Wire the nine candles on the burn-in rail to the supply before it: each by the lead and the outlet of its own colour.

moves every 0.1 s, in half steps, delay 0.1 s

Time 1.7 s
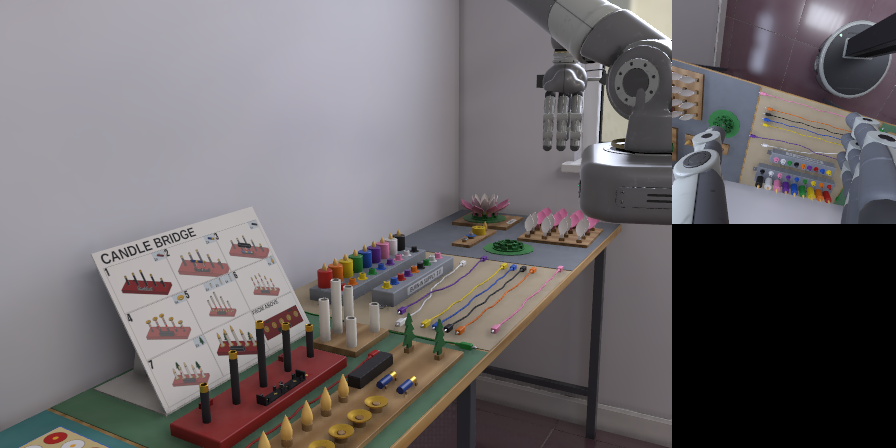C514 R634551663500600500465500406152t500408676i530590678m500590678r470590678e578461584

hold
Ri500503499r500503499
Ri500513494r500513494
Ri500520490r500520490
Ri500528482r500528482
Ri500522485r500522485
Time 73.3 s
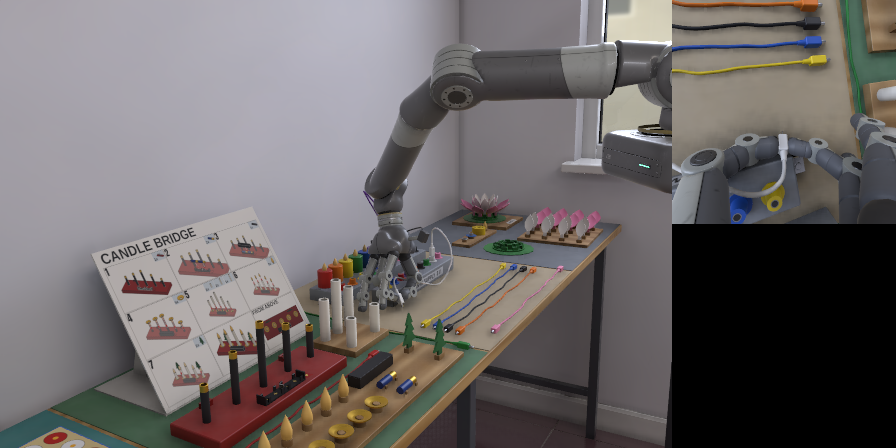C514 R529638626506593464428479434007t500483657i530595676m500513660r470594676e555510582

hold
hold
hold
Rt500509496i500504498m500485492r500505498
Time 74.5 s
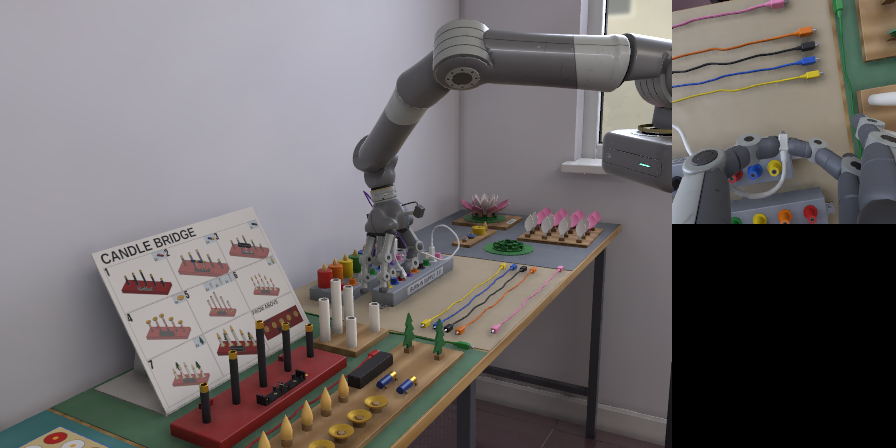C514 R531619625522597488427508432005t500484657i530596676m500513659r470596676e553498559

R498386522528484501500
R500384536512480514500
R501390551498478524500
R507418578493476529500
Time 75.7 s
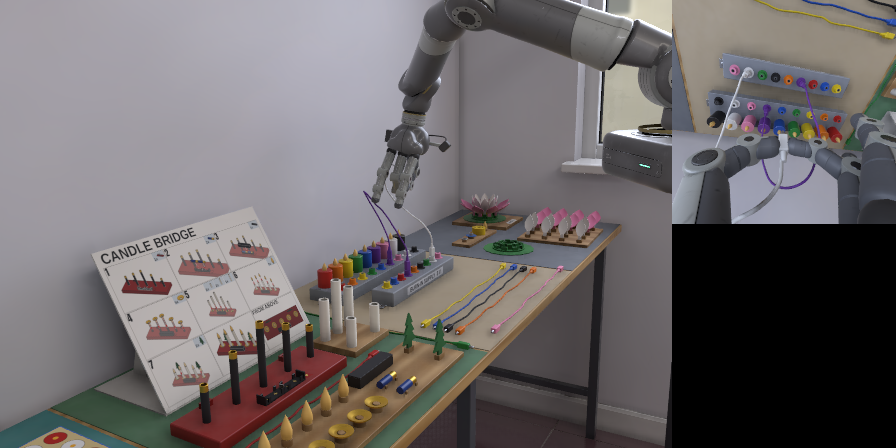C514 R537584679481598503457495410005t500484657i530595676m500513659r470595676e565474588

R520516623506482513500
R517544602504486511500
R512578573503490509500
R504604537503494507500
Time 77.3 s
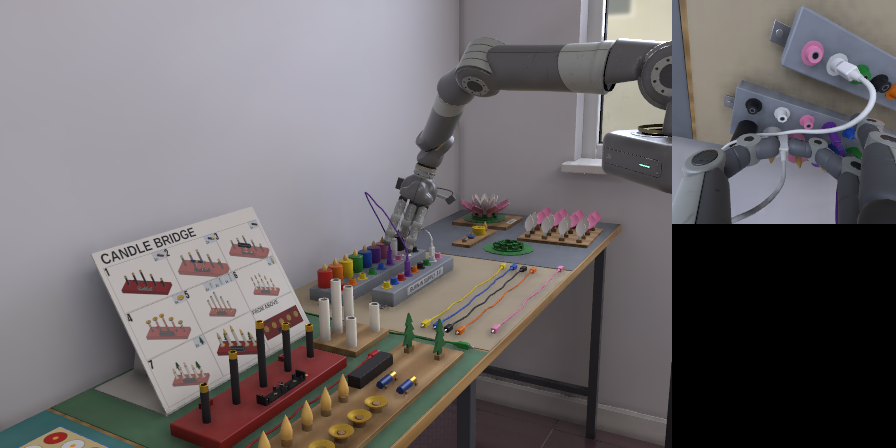C514 R542621710470595503472494404005t500484657i530595676m500513659r470596675e576507622

Ri500519489r500519489
Ri500519488r500518488
Ri500515489r500517487
Ri500513490r500512490
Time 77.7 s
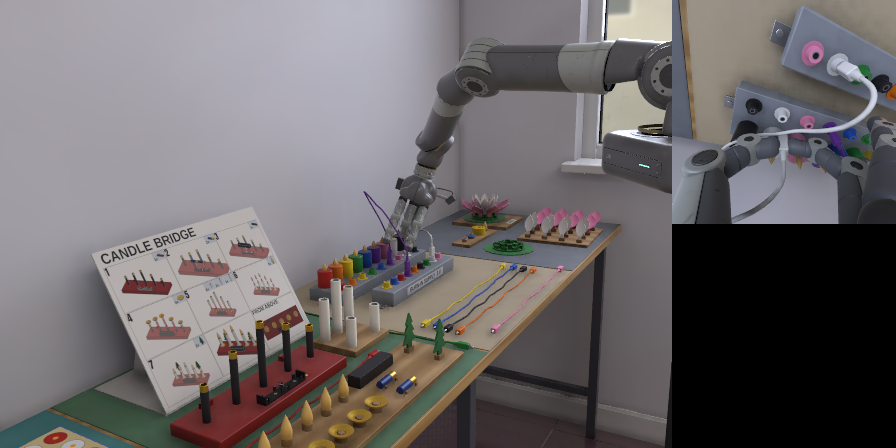C514 R542621710470595503472494404005t500484657i530614666m500513660r470614666e576507622

hold
hold
hold
hold
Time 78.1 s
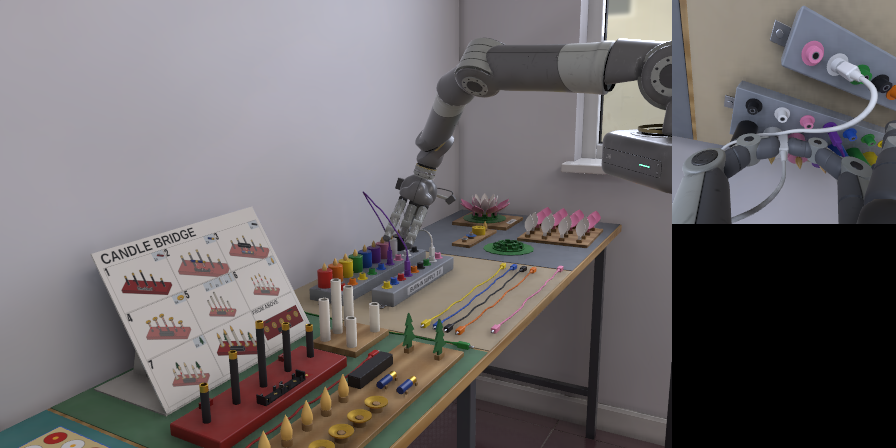C514 R542621710470595503472495404005t500484657i530626656m500513660r470626656e576507622

hold
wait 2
R500504498
R502508498
R502510498
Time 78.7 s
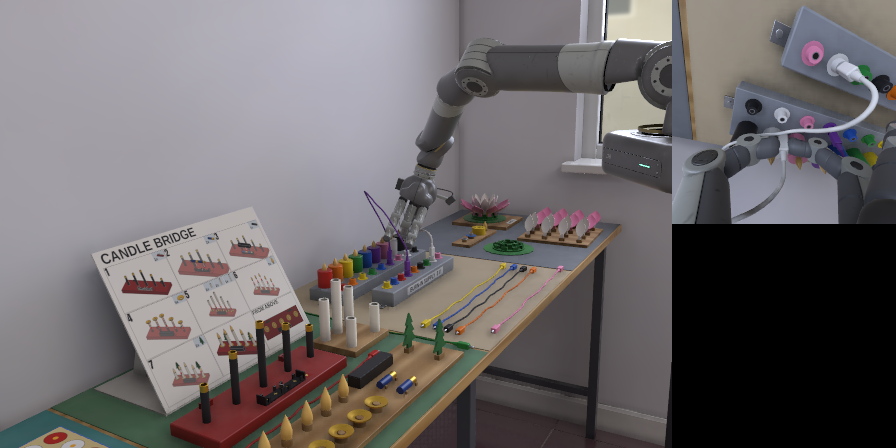C514 R542621710470595503472495404005t500484657i530626656m500513660r470626656e576507622

R500512500
R500512500
R502512500
R500510500
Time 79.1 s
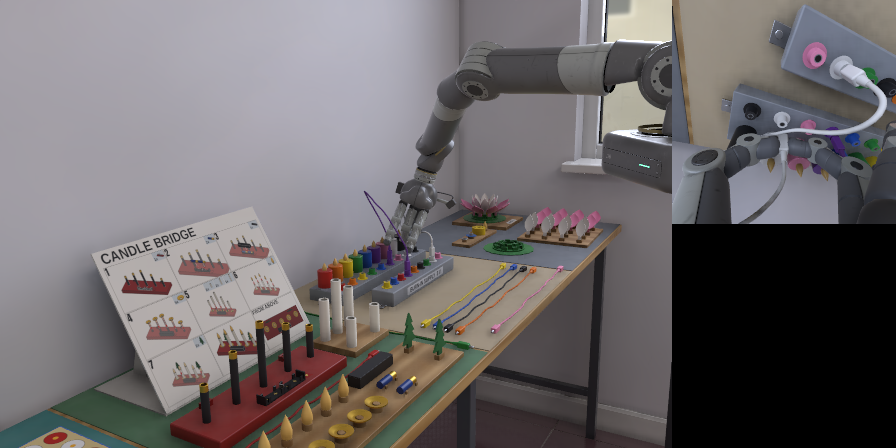C514 R542624710470595503472494404005t500484657i530626656m500513660r470626656e576509623

R500510500
R500510500
R500508500
R500508500
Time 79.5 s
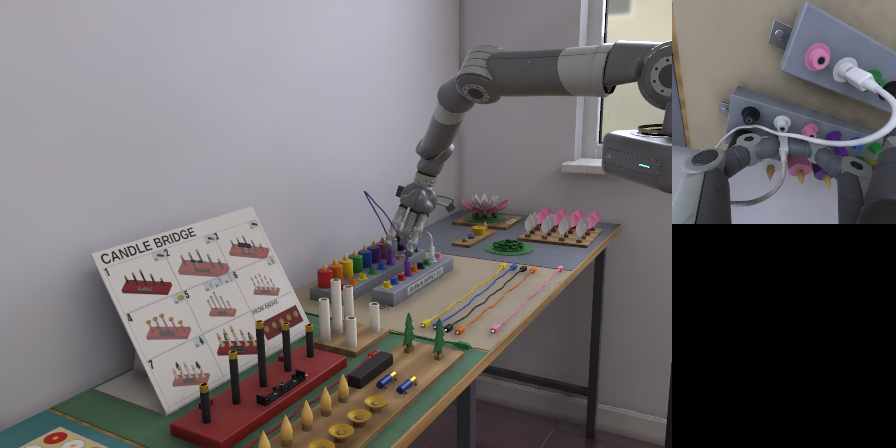C514 R542626710470595503472494404005t500484657i530626656m500513660r470626656e577511623

R502510500
R502512498
R500514498
R500514500
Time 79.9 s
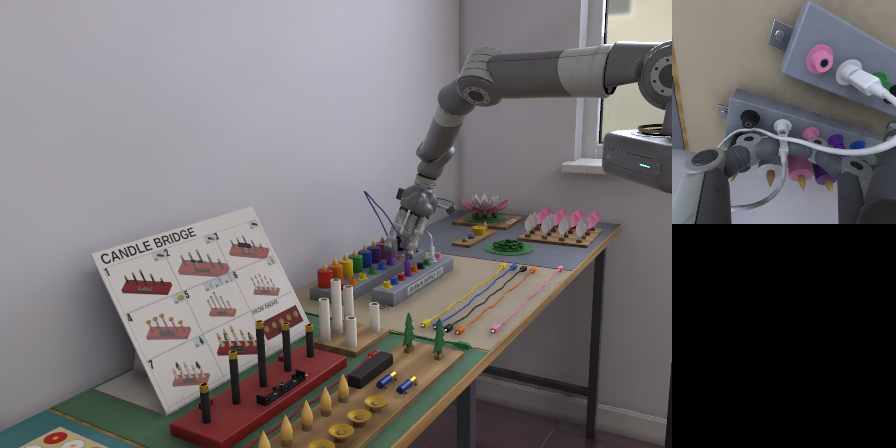C514 R542628710470595503472495404005t500484657i530626656m500513659r470626656e577512623

R500518500
R498520500
R498518500
R498520498
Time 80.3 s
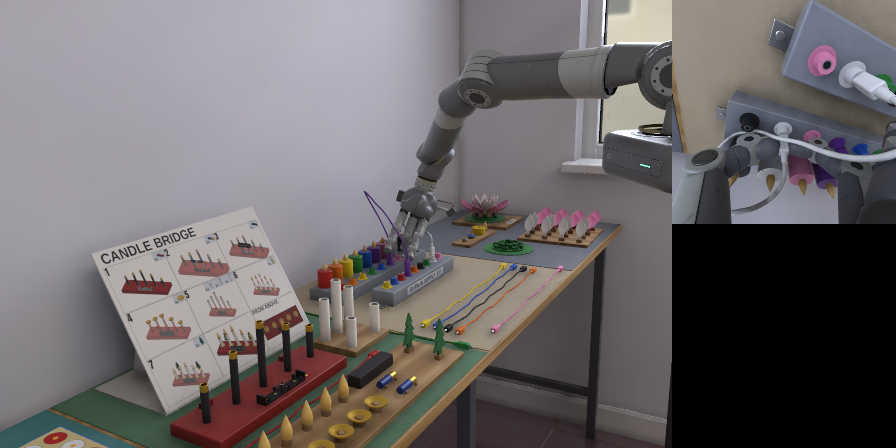C514 R542629710470595504472495404005t500484657i530626656m500513659r470626656e577513624

hold
hold
R498510500498500498500t500492502i500499501m500508501r500499501
R500504500t500491502m500510501
R500502500t500490502m500512501
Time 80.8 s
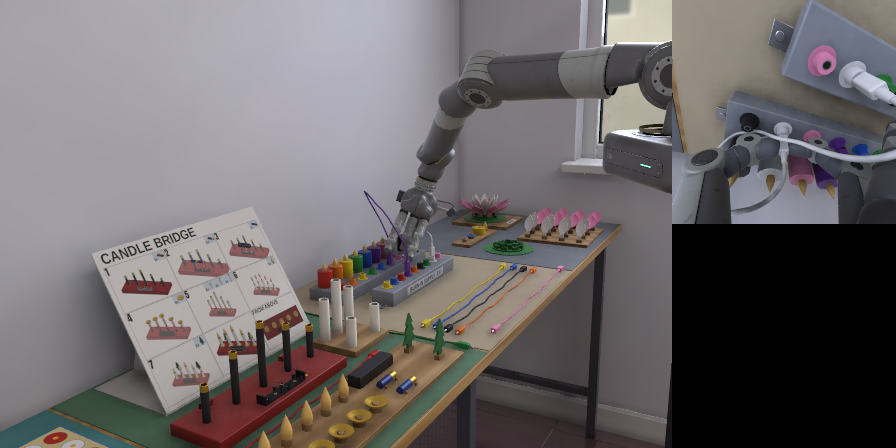C514 R542629710470595504472495404006t500484656i530626656m500513659r470626656e577513624

Rm500508501
Rt500499500m500501500
Rt500502500m500497500
hold
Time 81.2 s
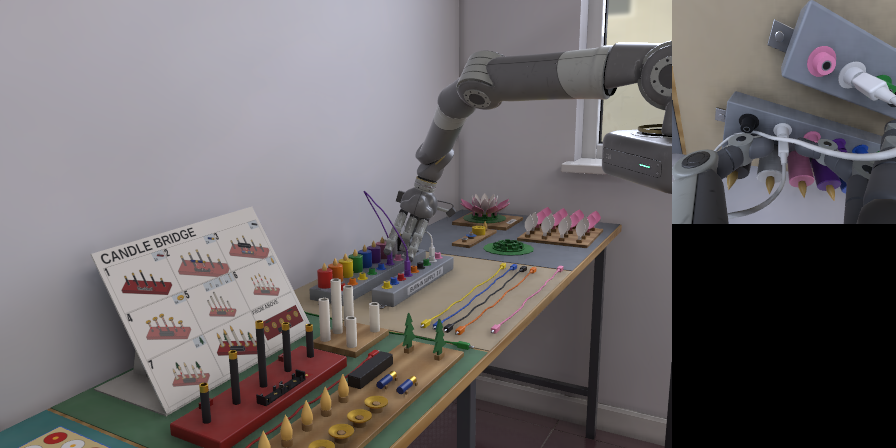C514 R542630710471596503472495404025t500475658i530625657m500524660r470625657e577513624

hold
hold
R502480498
R504458499502500500500
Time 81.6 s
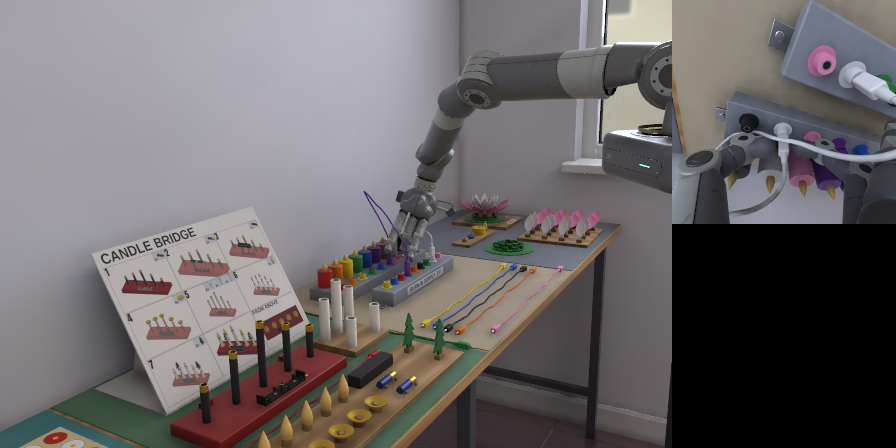C514 R542630710471596503472495404020t500477658i530625657m500520660r470625657e577513624

R506434499507500497500
R511420498516500491500
R507416497536502480500e443430407
R503422496554504469500e434436377
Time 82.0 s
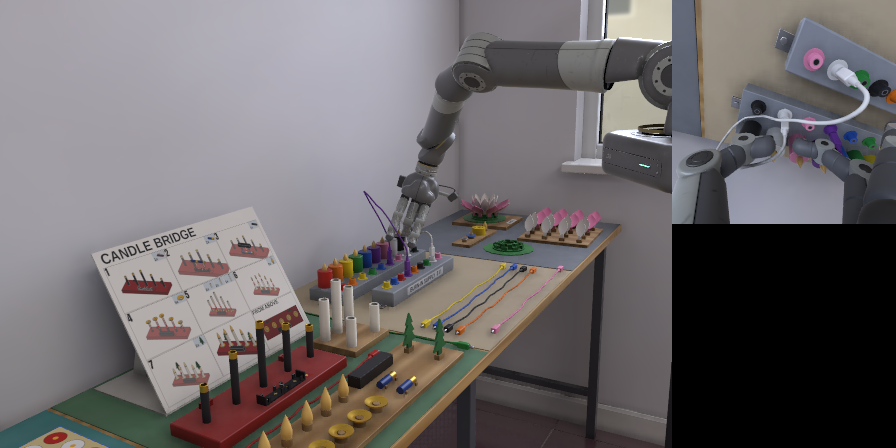C514 R544617710473596509472501404020t500478658i530625657m500520660r470625657e573502618

R501422496563504464500e436456361
R504418499561506466500e446482363
R507402497543506475500e466484391
R511388494525502486500e487464423
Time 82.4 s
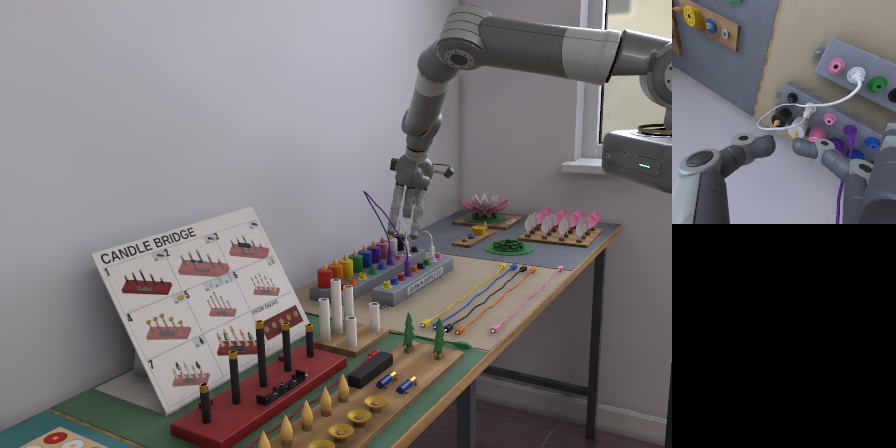C514 R546599710496587549475547415019t500478658i530625657m500520660r470625657e560491590

R530390489507496495500e509430457
R550408480492488497500
R567450475482476497500
R578490469474464496500
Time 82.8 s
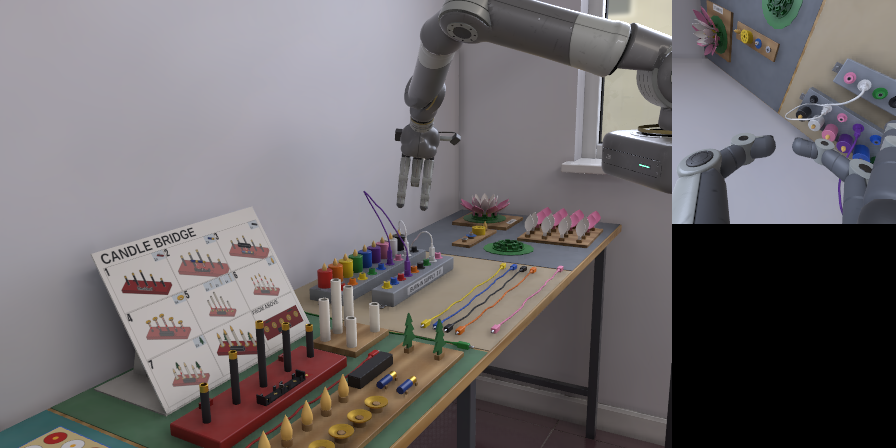C514 R552576708498583556481554418019t500478658i530625657m500520660r470625657e562476580

R587514464469458493500
R596530460465452490500
R599548456464446486500
R598562458465444482500
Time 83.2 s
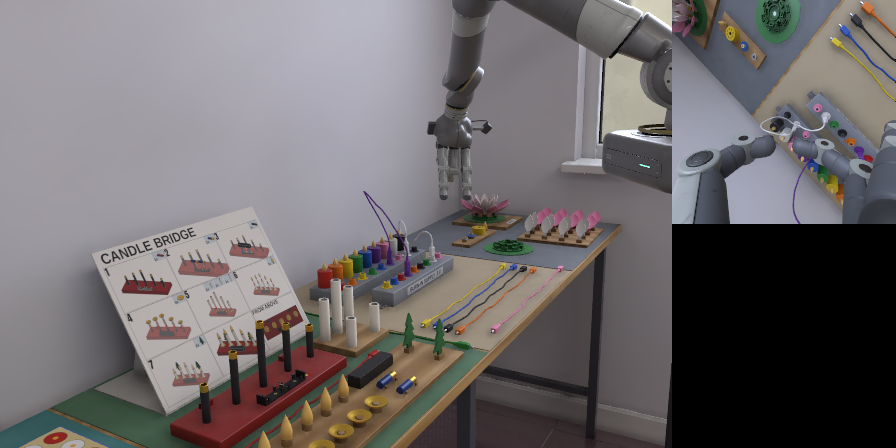C514 R571578699489593534511536407019t500478658i530625657m500520660r470625657e576458593

R592574461467446478500
R585586464473448479500
R577594466479450482500
R570600471482452485500
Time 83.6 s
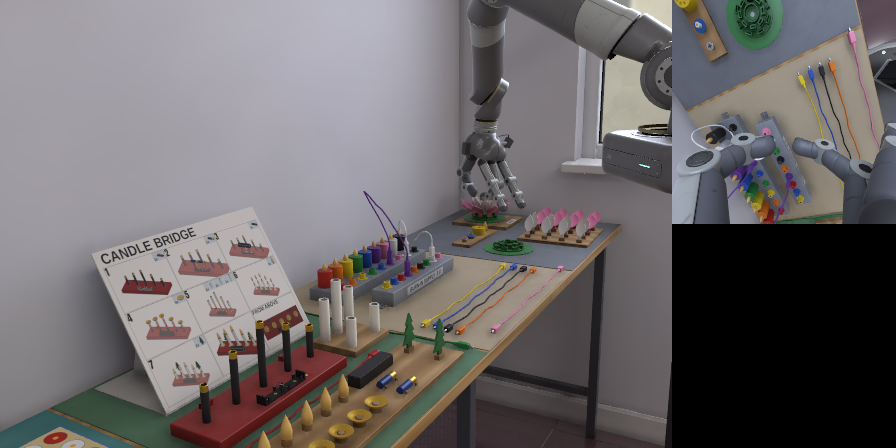C514 R591594690495600508553509415019t500478658i530625657m500520660r470625657e581463608

R559606477486460489500
R543608483491474492500
R531602487497488495500
R518592491
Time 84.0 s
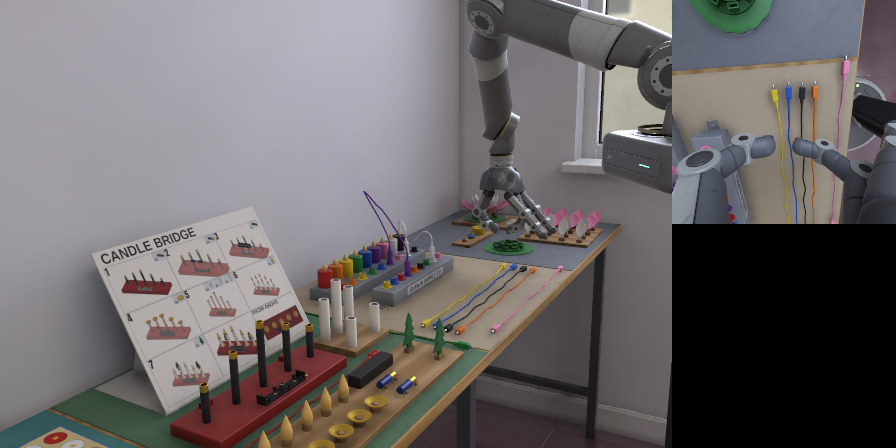C514 R604617684503600497576495435019t500478658i530625657m500520660r470625657e582478619

R509578493
R504552499
R500528500
R500510500
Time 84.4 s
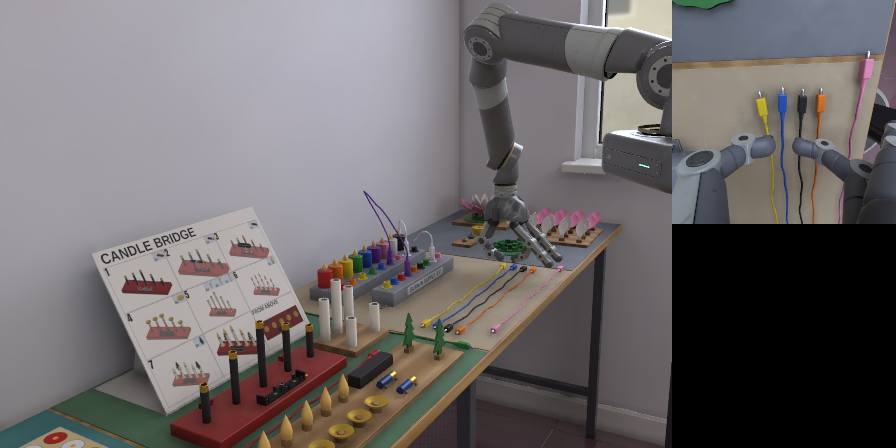C514 R607634683504600496577494436019t500478658i530625657m500520660r470625657e582490625

hold
hold
hold
hold
R502514500500494500500t500504500m500495500
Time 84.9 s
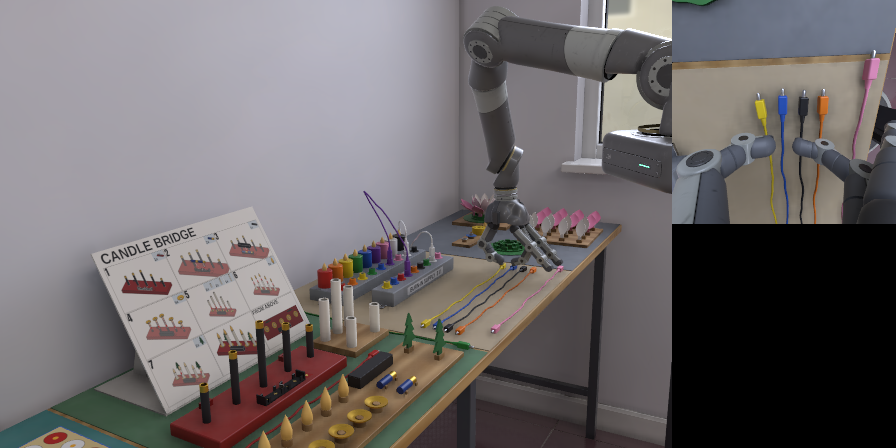C514 R607635683504600497576495436019t500478658i530625657m500520660r470625657e582491625

R502528500500490500500
R502528500m500495500
R502518500t500504499m500495500
R502510498t500504499m500495500
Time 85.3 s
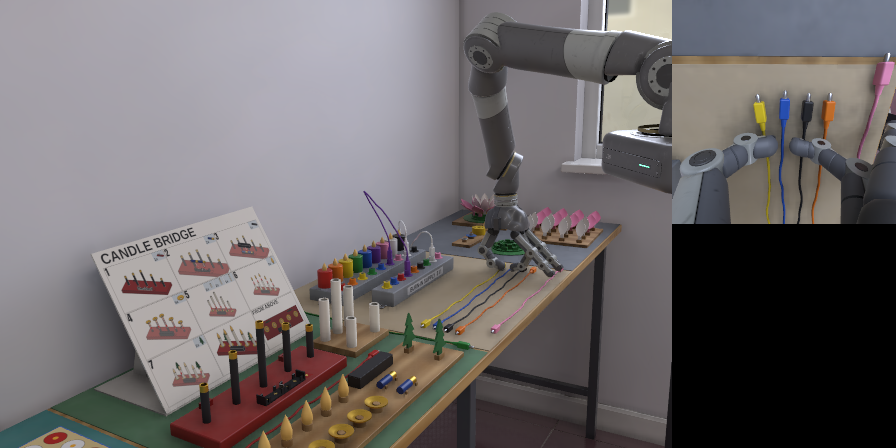C514 R607640683504600497579495439012t500481658i530625657m500516660r470625657e582494627

R500504500t500504500m500495500
Rt500504500m500495500
Rt500504500m500495500
Rt500499500m500495500
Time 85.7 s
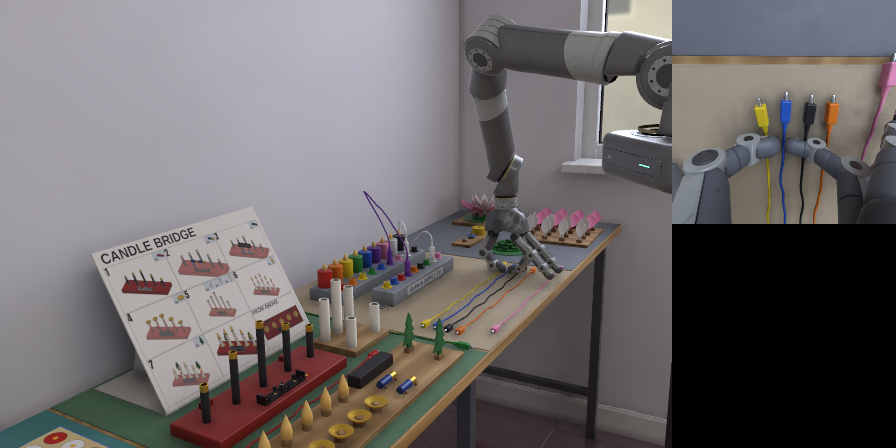C514 R607641683504600497579495439004t500484658i530625657m500510660r470625657e582495627

R501500496498500498500m500495500
R495488495495500493500m500495500
R485478493490500488500t500503499i500499501m500498498r500498501
R467482488491500490500t500506498i500496504m500496497r500494506
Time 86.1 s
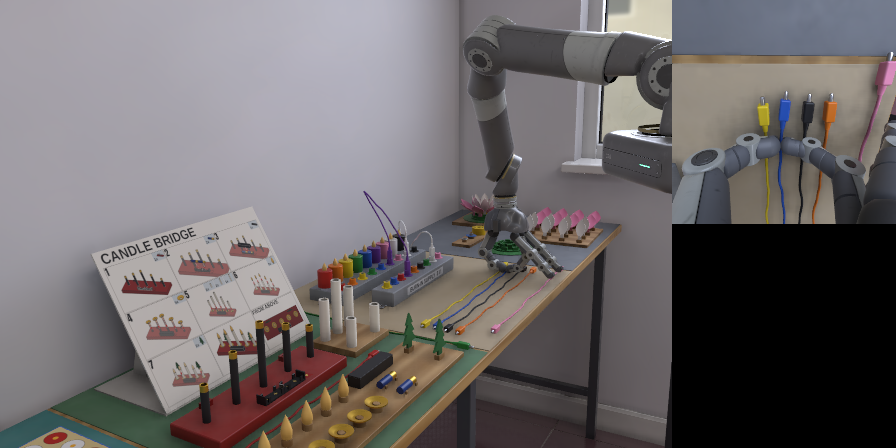C514 R607640683506600495579492439000t500483658i530625657m500505660r470625657e581496626

R456492486497500495500t500508497i500492507m500494495r500493506
R460504487i500492507m500494496r500492506
R473514489502500500500i500492507r500492506
R487512494502500502500t500502499i500491507m500499499r500492506
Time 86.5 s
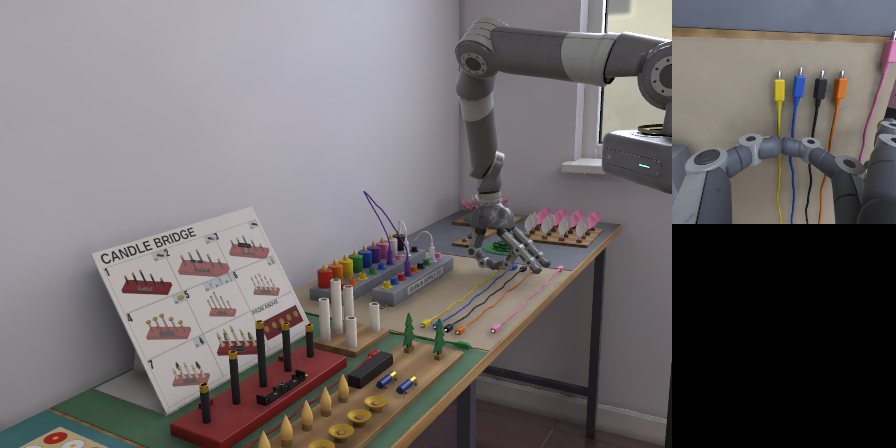C514 R599638680511599492578487439000t500486657i530619662m500505659r470618662e576497620

Rt500501499i500495503m500500499r500492505
Ri500499500r500492505
Ri500503498r500496502
Rr500501500
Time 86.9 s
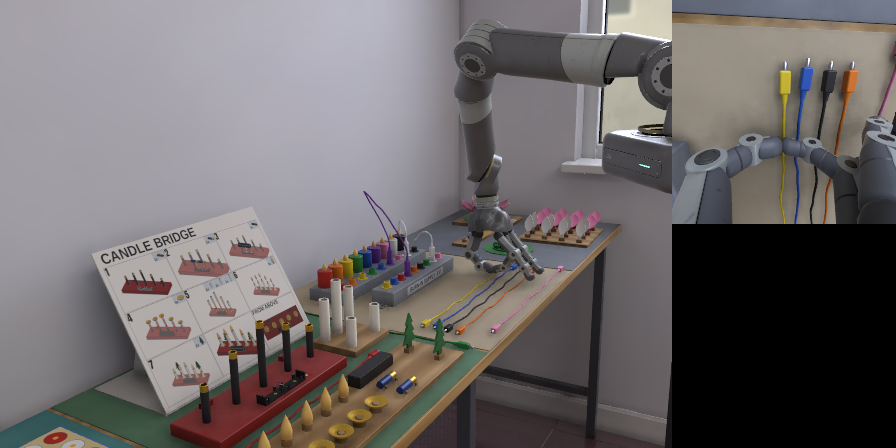C514 R597640679510599493579488439000t500486657i530609669m500506659r470608669e576497620

Rt500498500i500509493m500502500r500506497
Rt500494501i500509493m500509501r500512492
Rt500491501i500508494m500514501r500514489
Ri500507494
